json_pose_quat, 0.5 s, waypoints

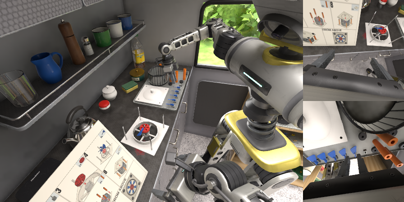R 184 -473 933, -24 15 -96, -50 -86 -1, 22. L 389 105 1002, 43 -47 -77, -74 -67 0, 110. Base. Camera 441 306 1491, -10 -74 -66, -98 20 -8
{"right": {"position": [0.184, -0.473, 0.933], "rotation": [0.040, -0.956, 0.258, 0.134], "gripper": 0.022}, "left": {"position": [0.389, 0.105, 1.002], "rotation": [0.137, 0.860, -0.379, 0.313], "gripper": 0.110}, "base": [0.000, 0.000, 0.000]}

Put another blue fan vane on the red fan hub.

{"right": {"position": [0.182, -0.475, 0.929], "rotation": [0.037, -0.956, 0.258, 0.134]}, "left": {"position": [0.389, 0.106, 1.002], "rotation": [0.137, 0.859, -0.382, 0.312]}}
